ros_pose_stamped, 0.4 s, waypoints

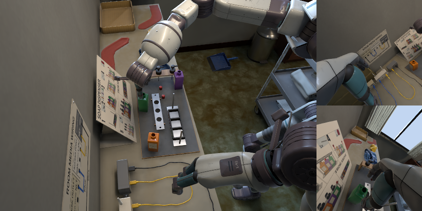R 779 -164 189, 0 1 -100, -12 -99 -1, 72, tips 21 12 153, 34 105 155, 9 104 155. L 566 414 513, 0 0 -100, -100 0 0, 119, tips 21 13 152, 30 -130 154, 6 -130 154. Base. Camera 685 579 1054, 1 -59 -81, -100 -2 0
right_pose: {position: {x: 0.7794, y: -0.1640, z: 0.1888}, orientation: {x: -0.998, y: 0.060, z: 0.001, w: 0.004}}
right_gripper: {position: 0.0720}
right_thumb: {thumb_x: 0.0213, thumb_y: 0.0118, thumb_z: 0.1532}
right_index: {index_x: 0.0336, index_y: 0.1047, index_z: 0.1548}
right_middle: {middle_x: 0.0087, middle_y: 0.1038, middle_z: 0.1545}
left_pose: {position: {x: 0.5664, y: 0.4141, z: 0.5133}, orientation: {x: 0.707, y: -0.707, z: 0.000, w: 0.000}}
left_gripper: {position: 0.1190}
left_thumb: {thumb_x: 0.0214, thumb_y: 0.0135, thumb_z: 0.1519}
left_index: {index_x: 0.0299, index_y: -0.1296, index_z: 0.1536}
left_middle: {middle_x: 0.0058, middle_y: -0.1301, middle_z: 0.1545}
base: {forward: 0.0000, left: 0.0000, turn_left: 0.000}

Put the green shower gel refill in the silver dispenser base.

right_pose: {position: {x: 0.7806, y: -0.1647, z: 0.1484}, orientation: {x: -0.996, y: 0.088, z: 0.001, w: 0.004}}
right_gripper: {position: 0.0725}
right_thumb: {thumb_x: 0.0213, thumb_y: 0.0127, thumb_z: 0.1532}
right_index: {index_x: 0.0336, index_y: 0.1043, index_z: 0.1548}
right_middle: {middle_x: 0.0087, middle_y: 0.1029, middle_z: 0.1545}
left_pose: {position: {x: 0.5663, y: 0.4137, z: 0.5131}, orientation: {x: 0.707, y: -0.707, z: 0.000, w: 0.001}}
